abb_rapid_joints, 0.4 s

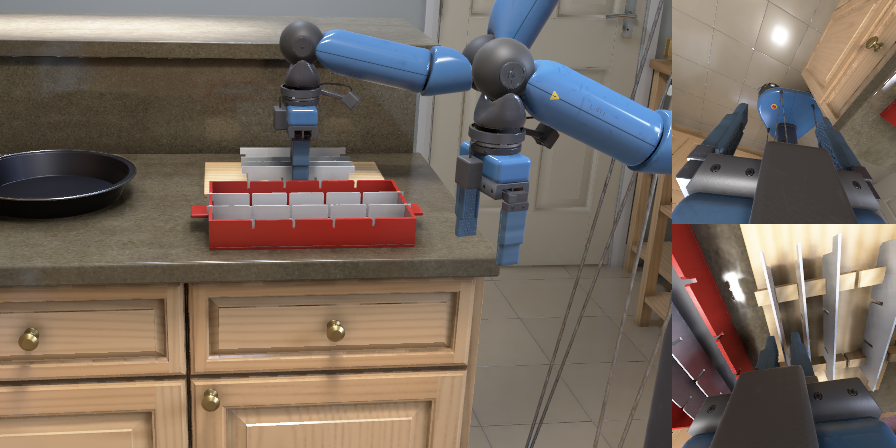R joints 19 19 83 0 -101 -4, 526 -365 41, 0 0 -100, -25 -97 0, 20. L joints -14 5 109 0 -115 14, 444 124 86, 0 0 -100, 0 -100 0, 94. Torso joints 819. Base. Camera 1043 1051 507, -36 -86 -35, -93 37 3
T_ROB_R: MoveAbsJ [18.6,18.7,82.8,0.1,-101.5,-4.2], vmax, fine, tool0;
T_ROB_R: g_MoveTo 19.9;
T_ROB_L: MoveAbsJ [-14.2,5.4,109.1,0.0,-114.5,14.2], vmax, fine, tool0;
T_ROB_L: g_MoveTo 94.0;
Set_torso [819.3];
Set_base [0.0,0.0,0.0];

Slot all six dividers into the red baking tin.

T_ROB_R: MoveAbsJ [18.5,18.8,82.3,0.1,-101.0,-4.1], vmax, fine, tool0;
T_ROB_R: g_MoveTo 0.0;
Set_base [0.0,0.1,0.0];
